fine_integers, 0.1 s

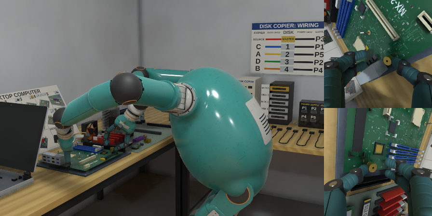R 382 173 48, 56 10 -82, 80 16 57, 29, tips 0 -26 146, 12 20 147, -12 20 147. L 454 375 54, 38 -52 -77, -46 61 -64, 44, tips 0 33 146, 12 -28 146, -12 -28 146. Base. Camera -415 1470 500, 39 -90 -19, -92 -40 -1
38217,17273,4756,17004,20682,6427,2853,0,-2570,14649,1151,2009,14675,-1152,1976,14670,45417,37491,5392,-8667,26322,-9615,4412,0,3326,14604,1151,-2824,14636,-1152,-2767,14618,0,0,0

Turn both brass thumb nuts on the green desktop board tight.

37777,18257,4759,17044,20617,6517,2319,0,-1970,14549,1151,2019,14670,-1152,1950,14677,46182,38422,5397,-8563,26251,-9676,3931,0,2889,14567,1152,-2832,14630,-1151,-2776,14612,25,46,-3
